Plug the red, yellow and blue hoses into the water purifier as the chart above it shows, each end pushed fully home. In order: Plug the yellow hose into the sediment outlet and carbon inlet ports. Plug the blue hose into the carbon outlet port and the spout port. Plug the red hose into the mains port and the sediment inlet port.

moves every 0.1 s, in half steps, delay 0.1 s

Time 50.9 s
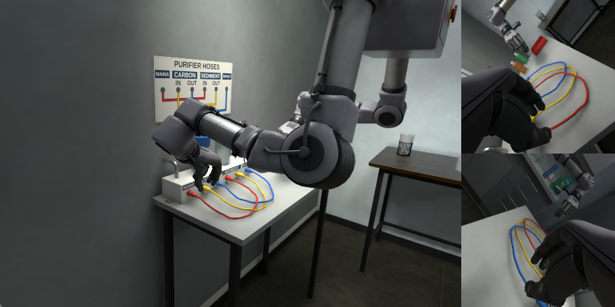C516 R553574520464593494457478413026t515526624i522568626m505567625r489540566l473538560e639524495 L483574431493594534436522426026t515474624i522432625m505432626r489460566l473462559e532528351

hold
hold
hold
hold
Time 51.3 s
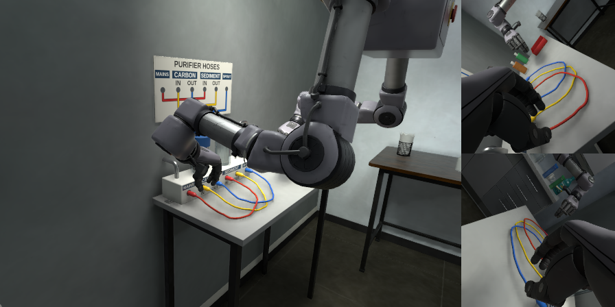C516 R553574520464593494457478413026t515526624i522568626m505567625r489540566l473538560e639524495 L483574431493594534436522426026t515474624i522432625m505432626r489460566l473462559e532528351

done
